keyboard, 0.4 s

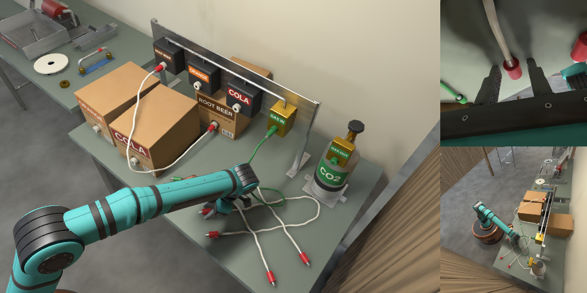R -37 1021 530, -52 85 -6, 11 0 -99, 40. Base. Camera 1800, 1 78 63, 100 -1 0

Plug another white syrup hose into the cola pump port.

> x40
